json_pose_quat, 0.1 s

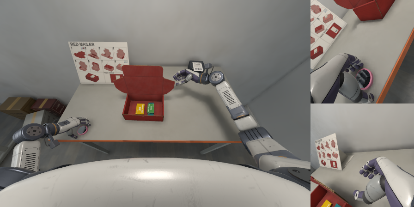R 614 -137 941, -11 86 -50, 99 14 1, 45, tips 15 17 124, 21 77 126, 4 77 126, -13 78 121, -28 80 109. L 339 444 794, 1 0 -100, -86 51 -1, 78, tips 15 0 124, 21 -93 126, 4 -93 125, -13 -93 122, -28 -94 108. Base. Head 0 56. Camera 121 0 1406, 56 0 -83, 0 -100 0
{"right": {"position": [0.614, -0.137, 0.941], "rotation": [0.374, -0.568, -0.655, -0.331], "gripper": 0.045, "thumb": [0.015, 0.017, 0.124], "index": [0.021, 0.077, 0.126], "middle": [0.004, 0.077, 0.126], "ring": [-0.013, 0.078, 0.121], "little": [-0.028, 0.080, 0.109]}, "left": {"position": [0.339, 0.444, 0.794], "rotation": [0.003, -0.497, 0.868, -0.003], "gripper": 0.078, "thumb": [0.015, 0.000, 0.124], "index": [0.021, -0.093, 0.126], "middle": [0.004, -0.093, 0.125], "ring": [-0.013, -0.093, 0.122], "little": [-0.028, -0.094, 0.108]}, "base": [0.000, 0.000, 0.000], "head": [0.000, 0.976]}

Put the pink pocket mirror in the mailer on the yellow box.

{"right": {"position": [0.614, -0.136, 0.941], "thumb": [0.015, 0.016, 0.124], "middle": [0.004, 0.077, 0.125]}, "left": {"rotation": [0.003, -0.497, 0.868, -0.002], "gripper": 0.076, "thumb": [0.015, -0.003, 0.124], "index": [0.021, -0.091, 0.126], "middle": [0.003, -0.090, 0.125], "ring": [-0.013, -0.091, 0.122], "little": [-0.028, -0.092, 0.109]}, "head": [-0.002, 0.976]}
